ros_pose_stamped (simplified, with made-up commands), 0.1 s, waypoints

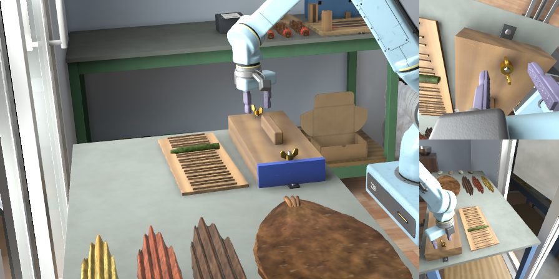R 462 -215 79, -1 -1 -100, -89 -45 1, 53. Camera 813 1495 627, -13 -93 -34, -99 16 -5
pose: {position: {x: 0.4623, y: -0.2151, z: 0.0793}, orientation: {x: 0.851, y: -0.525, z: -0.002, w: 0.005}}
gripper: {position: 0.0533}

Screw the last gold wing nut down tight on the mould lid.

pose: {position: {x: 0.4444, y: -0.2488, z: 0.0820}, orientation: {x: 0.849, y: -0.529, z: -0.006, w: 0.004}}
gripper: {position: 0.0526}
